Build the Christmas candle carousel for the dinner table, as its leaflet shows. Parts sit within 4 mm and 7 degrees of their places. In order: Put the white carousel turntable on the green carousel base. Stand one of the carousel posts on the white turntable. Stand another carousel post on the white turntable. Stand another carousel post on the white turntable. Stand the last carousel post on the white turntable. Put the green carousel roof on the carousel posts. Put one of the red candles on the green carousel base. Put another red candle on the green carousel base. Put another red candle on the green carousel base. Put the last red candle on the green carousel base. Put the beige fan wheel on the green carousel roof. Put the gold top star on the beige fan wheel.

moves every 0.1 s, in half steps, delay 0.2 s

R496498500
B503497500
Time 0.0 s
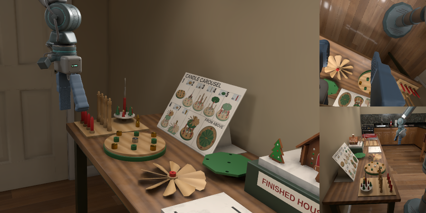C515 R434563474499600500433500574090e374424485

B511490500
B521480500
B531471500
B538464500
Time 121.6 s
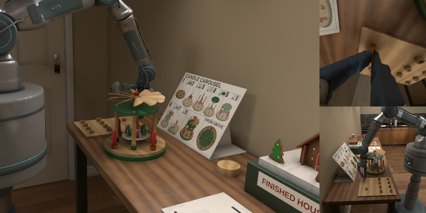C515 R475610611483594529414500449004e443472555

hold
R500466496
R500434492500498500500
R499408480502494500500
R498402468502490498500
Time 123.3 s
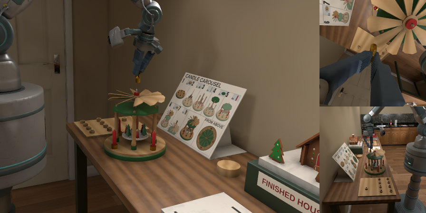C515 R476549573477593528428503430004e425429523

R507504413494496502500
R504510440
R500508470
hold
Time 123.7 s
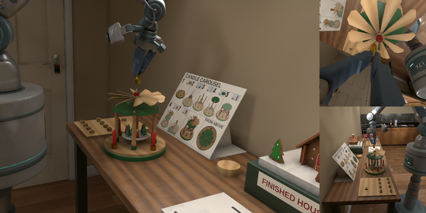C515 R478548552475594525431500428004e424426513

R496500498
hold
hold
hold
hold
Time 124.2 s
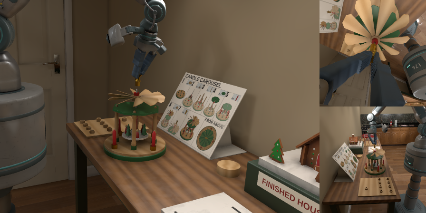C515 R478549550475594524431500428004e425426512

R496496502
hold
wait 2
R494508500500496500500
R492518500498494502500
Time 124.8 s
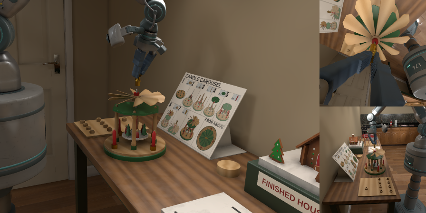C515 R478549550475594524431500428004e425426512

R492522500
R496518500
R496518500
R496518500
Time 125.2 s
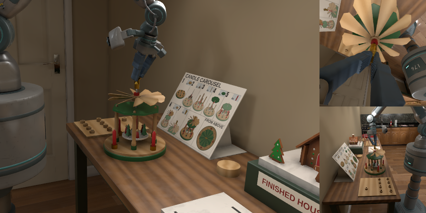C515 R477552550473594522433498426004e427427513

R496510500
hold
hold
R496502500500500498516
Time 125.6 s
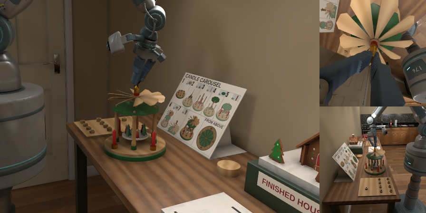C515 R477555550473594522433498426004e429429513

hold
hold
hold
hold
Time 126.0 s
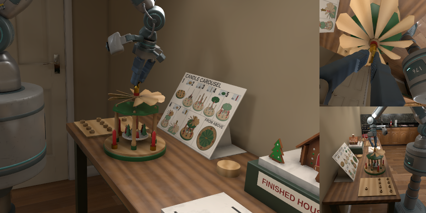C515 R477556550474594522433499426021e429429513

hold
R498488496500500500500
R501472490
R503460486
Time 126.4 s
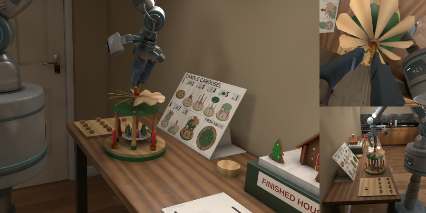C515 R477556550474594522433499426022e429429513

R505454486
R497460486500500500538
R479468483
R452472475498498502500
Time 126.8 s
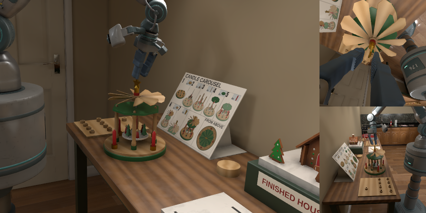C515 R478548547474594523433499426022e426426511

R428468466
R413464459
R407464455
R415470459500500500500
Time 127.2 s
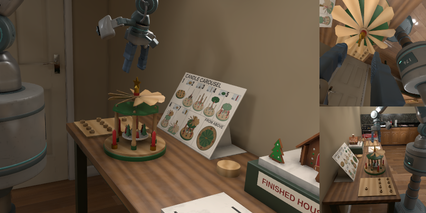C515 R467542541473594522433498426060e417420507

R428476466
R451484477
R477494489500500500500
hold
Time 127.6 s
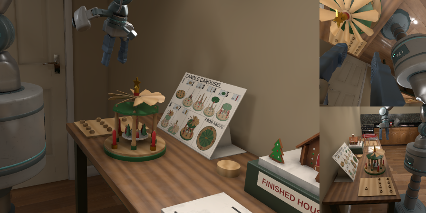C515 R451536533474594522433499426060e400413501

hold
hold
R496496500
hold
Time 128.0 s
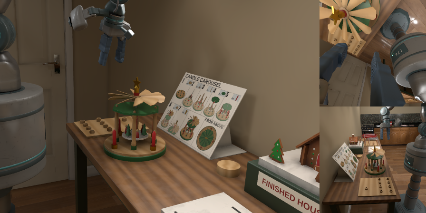C515 R450536533474594522433499426060e397412501

hold
hold
hold
hold
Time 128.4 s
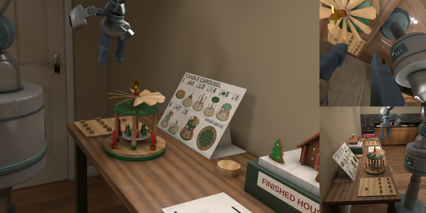C515 R450536533474594522433499426060e397412501

hold
hold
hold
hold
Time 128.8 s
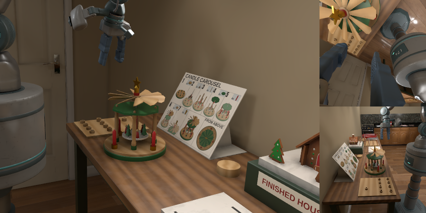C515 R450536533474594522433499426060e397412501

hold
hold
hold
hold
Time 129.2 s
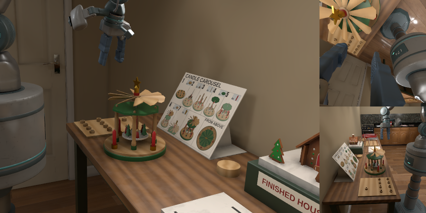C515 R450536533474594522433499426060e397412501

done
